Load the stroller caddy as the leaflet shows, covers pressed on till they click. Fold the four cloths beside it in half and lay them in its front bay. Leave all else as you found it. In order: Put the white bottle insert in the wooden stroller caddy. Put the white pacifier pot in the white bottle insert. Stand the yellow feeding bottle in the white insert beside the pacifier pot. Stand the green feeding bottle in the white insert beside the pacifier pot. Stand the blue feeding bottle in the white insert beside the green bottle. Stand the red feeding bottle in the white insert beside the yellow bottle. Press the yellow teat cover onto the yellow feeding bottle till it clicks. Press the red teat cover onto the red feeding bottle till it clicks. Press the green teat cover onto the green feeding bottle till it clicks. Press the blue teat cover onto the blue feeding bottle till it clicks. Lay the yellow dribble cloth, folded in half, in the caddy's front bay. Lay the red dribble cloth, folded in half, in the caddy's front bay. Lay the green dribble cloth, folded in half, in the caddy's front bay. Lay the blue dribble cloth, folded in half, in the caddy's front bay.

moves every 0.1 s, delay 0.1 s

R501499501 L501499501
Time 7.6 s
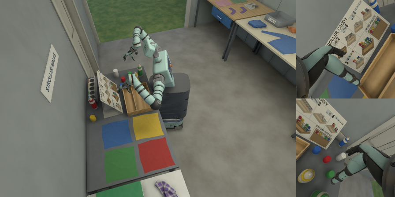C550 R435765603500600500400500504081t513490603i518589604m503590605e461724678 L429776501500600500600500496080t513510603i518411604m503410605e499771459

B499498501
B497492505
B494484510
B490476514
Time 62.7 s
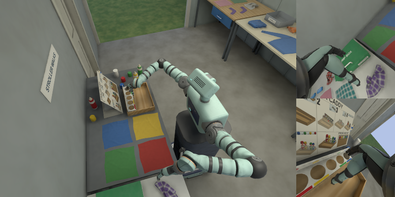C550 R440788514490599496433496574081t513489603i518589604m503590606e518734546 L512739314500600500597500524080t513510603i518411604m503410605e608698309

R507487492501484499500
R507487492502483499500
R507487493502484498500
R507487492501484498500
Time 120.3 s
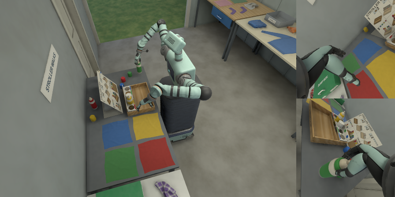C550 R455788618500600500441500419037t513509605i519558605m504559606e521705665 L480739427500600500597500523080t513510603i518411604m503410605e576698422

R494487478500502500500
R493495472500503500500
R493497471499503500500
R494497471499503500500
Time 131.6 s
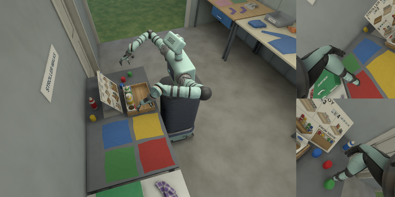C550 R423775605501600499400500496073t513496604i518582605m504582605e496727664 L480739427500600500597500523080t513510603i518411604m503410605e576698422

R499500544500509500500
R499499543501510500500
R499499543501510500500
R498500543500509500500
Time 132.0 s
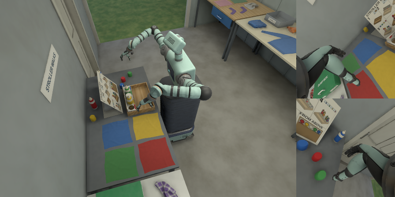C550 R423775624500600500401500511073t513496604i518582605m504582605e506718666 L480739427500600500597500523080t513510603i518411604m503410605e576698422

R498500543500509500500
R499500544500509500500
R499499540500509500500
R500499525
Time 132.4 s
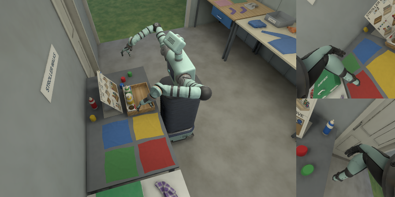C550 R422775642501600499403501525073t513496604i518582605m504582605e511713666 L480739427500600500597500523080t513510603i518411604m503410605e576698422

hold
R501500502501501500500
hold
hold
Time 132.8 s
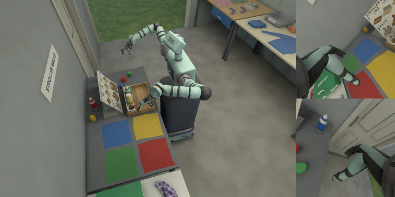C550 R422775646501600500404501528073t513496604i518582605m504582605e511712666 L480739427500600500597500523080t513510603i518411604m503410605e576698422

hold
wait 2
R500500501
hold
hold
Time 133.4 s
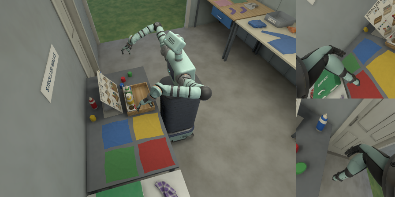C550 R422775646501600500404501528073t513496604i518582605m504582605e511712666 L480739427500600500597500523080t513510603i518411604m503410605e576698422

hold
B499498503
B497494512
B495487525
B493480538
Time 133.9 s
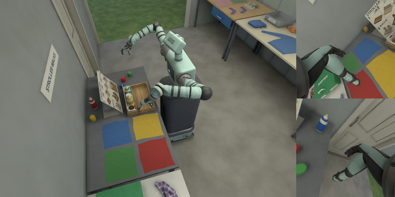C550 R420775645501600500404501526073t513496604i518582605m504582605e510712666 L482739427500600500597500525080t513510603i518411604m503410605e578698424

B491474548
B489469557
B487466565
B486463571
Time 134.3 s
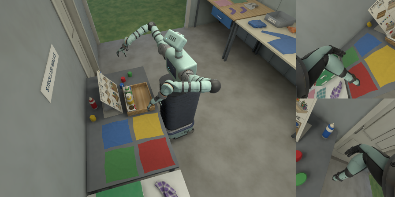C550 R406775634501600500400501510073t513496604i518582605m504582605e487712670 L504739430500600500591500541080t513510603i518411604m503410605e602698446

B486461574
B487461573
B487462570
B488465566
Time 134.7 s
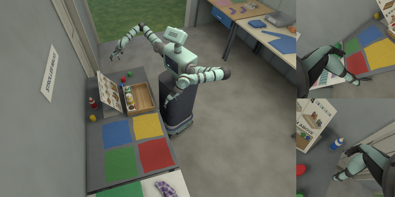C550 R391775616500600500401501487073t513496604i518582605m504582605e462713670 L532739439500600500580500560080t513510603i518411604m503410605e624698476

B489469559
B490474550
B492480539
B495486527
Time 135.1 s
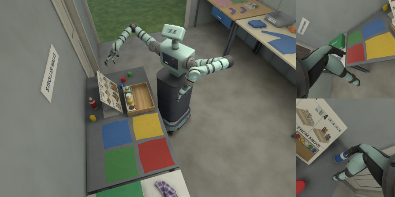C550 R382775600501600500404501470073t513496604i518582605m504582605e444713665 L551739450500600500568500573080t513510603i518411604m503410605e635698500

B497493513
hold
hold
hold
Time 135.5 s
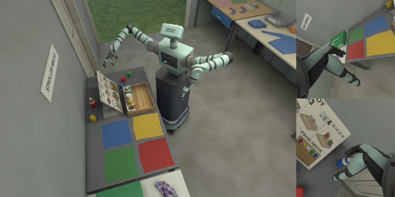C550 R380775596501600500406501467073t513496604i518582605m504582605e442712665 L555739452500600500566500575080t513510603i518411604m503410605e636698504

hold
hold
hold
hold
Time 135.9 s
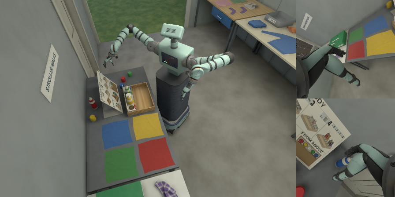C550 R380775597501600500406501467073t513496604i518582605m504582605e442712665 L555739452500600500566500575080t513510603i518411604m503410605e636698504

hold
hold
hold
hold
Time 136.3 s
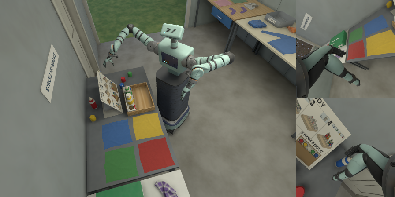C550 R380775597501600500406501467073t513496604i518582605m504582605e442712665 L555739452500600500566500575080t513510603i518411604m503410605e636698504

hold
hold
R487504506
R475508511
R471510512
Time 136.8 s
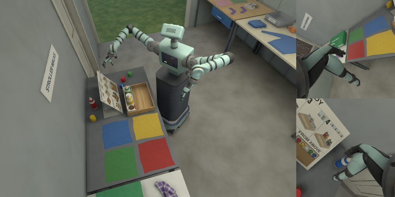C550 R377776598501600500406501467073t513496604i518582605m504582605e441713664 L555739452500600500566500575080t513510603i518411604m503410605e636698504

R470510512
R471510512
R471509512
R471509512
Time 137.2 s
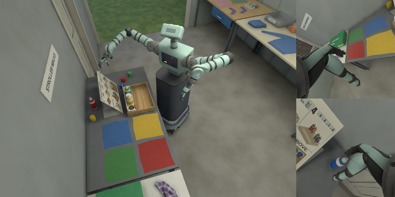C550 R362781604501600500406501467073t513496604i518582605m504582605e436721662 L555739452500600500566500575080t513510603i518411604m503410605e636698504

R471510510
R472511505
R473511501
R473512499
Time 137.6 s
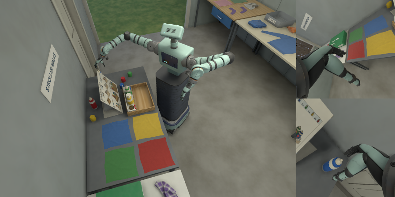C550 R350786606501600500406501467073t513496604i518582605m504582605e431731656 L555739452500600500566500575080t513510603i518411604m503410605e636698504

R475512498
R485514499
R494516500
R498516501
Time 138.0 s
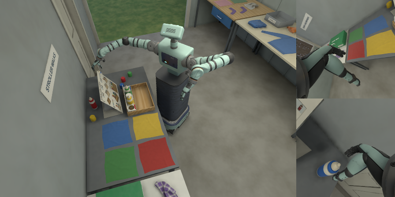C550 R342793605501600500406501467073t513496604i518582605m504582605e427739650 L555739452500600500566500575080t513510603i518411604m503410605e636698504

R499516501
R499517501
R499517501
R499517501
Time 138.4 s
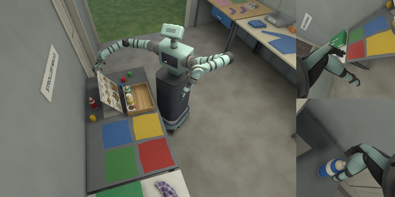C550 R342799605501600500406501467073t513496604i518582605m504582605e427742649 L555739452500600500566500575080t513510603i518411604m503410605e636698504

R499515501
R500509501
hold
R500500502
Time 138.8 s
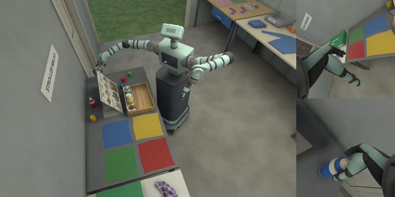C550 R342805605501600500406501467073t513496604i518582605m504582605e427745648 L555739452500600500566500575080t513510603i518411604m503410605e636698504

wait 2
Rt500503500i500498500m500497500
Rt500505500i500495500m500494500
Rt500505500
Rt500505500i500496500m500495500
Rt500505500i500495500m500495500
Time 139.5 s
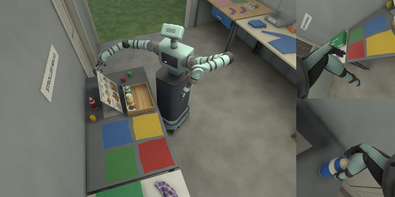C550 R342804605500600500406501467063t513501604i518577605m504577605e427745648 L555739452500600500566500575080t513510603i518411604m503410605e636698504

Rt500505500m500495500
Rt500505500i500496500m500495500
Rt500505500i500495500m500495500
Rt500505500i500495500m500495500
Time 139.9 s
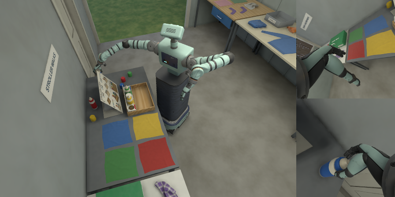C550 R342804605500600500406501467052t513507604i518572605m504571605e427745648 L555739452500600500566500575080t513510603i518411604m503410605e636698504

Rt500505500i500495500m500495500
Rt500499500i500495500m499495500
Ri500495500m499495500
Ri500495500m500495500
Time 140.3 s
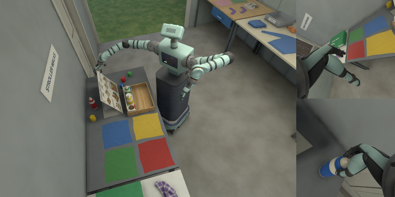C550 R342804605500600500406501467044t513510604i518567605m504566605e427745648 L555739452500600500566500575080t513510603i518411604m503410605e636698504

Ri500495500m500495500
Ri500495500m500495500
Ri500495500m500495500
Rt500507500i500497499m500499500
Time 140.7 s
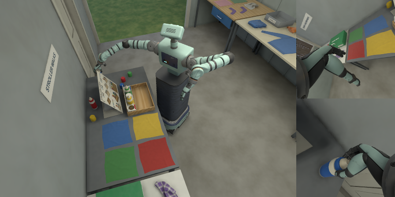C550 R342804605500600500406501467041t513507604i518561606m503560605e427745648 L555739452500600500566500575080t513510603i518411604m503410605e636698504

Rt501518498i500492498m500498499
Rt502529495i499486496m500495498
Rt502529494i499483495m500492497
Rt502529493i499480494m501489496
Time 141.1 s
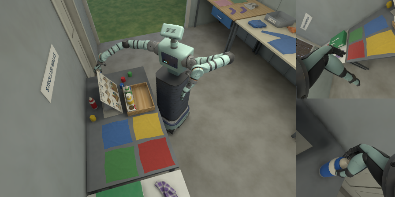C550 R342805605500600500406501467037t513510604i518560605m503560605e427745648 L555739452500600500566500575080t513510603i518411604m503410605e636698504

hold
Rm501489497
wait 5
R500492501
R500485501
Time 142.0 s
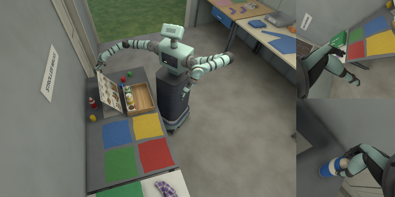C550 R342803605500600500406501467037t513510604i518560605m504559605e427745648 L555739452500600500566500575080t513510603i518411604m503410605e636698504

R500482502
R503482502
R513482504
R524484507499501501500
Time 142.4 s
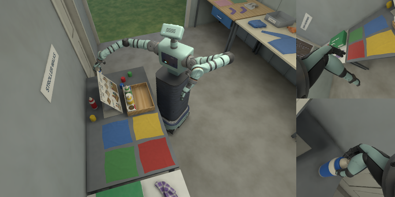C550 R344796605500600500406500467037t513510604i518560605m504559605e428739652 L555739452500600500566500575080t513510603i518411604m503410605e636698504

R529485509
R530485509
R530486509
R530486508
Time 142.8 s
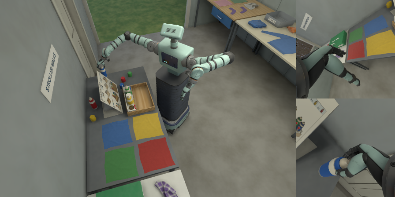C550 R357790608498600500405499468037t513510604i518560605m504559605e435726661 L555739452500600500566500575080t513510603i518411604m503410605e636698504

R530489503500499499500
R529493499500498499500
R529495498500497499500
R528495497499497499500
